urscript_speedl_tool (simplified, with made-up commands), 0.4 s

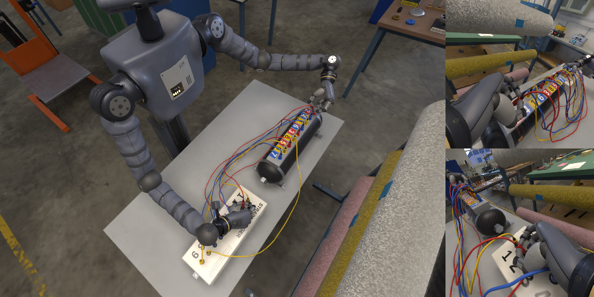R 18 890 285, 12 63 76, 99 0 -16, 1, tips 18 35 106, 19 56 108, 7 45 62, -10 43 55, -22 42 51. L 336 779 658, -68 63 -37, -48 0 88, 1, tips 18 -35 106, 20 -56 108, 7 -45 62, -11 -43 56, -22 -42 51. Base. Camera 978, -6 85 52, 100 8 0

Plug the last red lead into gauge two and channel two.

right: speedl(in_tool([0.000, 0.000, 0.000, 0.00, 0.00, 0.00]), a=5)
right: rq_move(255)
right: set_thumb([0.000, 0.000, 0.000])
right: set_index([0.000, 0.000, 0.000])
right: set_middle([0.000, 0.000, 0.000])
right: set_ring([0.000, 0.000, 0.000])
right: set_little([0.000, 0.000, 0.000])
left: speedl(in_tool([0.002, -0.001, -0.001, 0.00, 0.00, 0.00]), a=5)
left: rq_move(255)
left: set_thumb([0.000, 0.000, 0.000])
left: set_index([0.000, 0.000, 0.000])
left: set_middle([0.000, 0.000, 0.000])
left: set_ring([0.000, 0.000, 0.000])
left: set_little([0.000, 0.000, 0.000])
set_base([0.000, 0.000, 0.000])
